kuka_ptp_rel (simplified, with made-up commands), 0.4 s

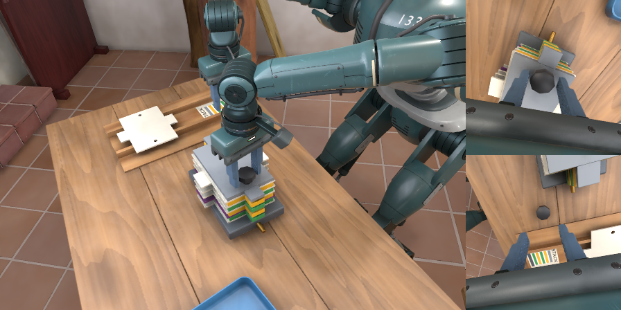R joints 103 31 -91 93 -79 95 -27, 475 -113 144, 1 -1 -100, 100 -1 1, 48. L joints 118 14 -126 68 -53 78 140, 558 110 133, 0 0 -100, 99 16 0, 45. Torso joints 245. Base. Camera 800 568 671, -32 -66 -68, -87 48 -7

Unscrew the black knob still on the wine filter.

R: GRIP(48.3)
L: PTP_REL {A1 -3.45, A2 2.20, A3 7.05, A4 0.33, A5 -6.50, A6 3.19, A7 -45.58}
